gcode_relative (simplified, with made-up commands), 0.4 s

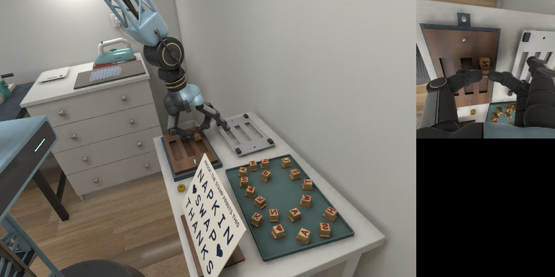R 554 298 50, 17 7 -98, 96 21 18, 10, tips 0 -18 158, 30 95 176, 0 15 161, -30 94 176. Base. Camera 583 -400 502, 1 82 -57, 99 -9 -12

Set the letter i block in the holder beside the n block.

G91 G1 X-2.0 Y0.1 Z-3.2 A-0.5 B3.1 C0.0 S0.0
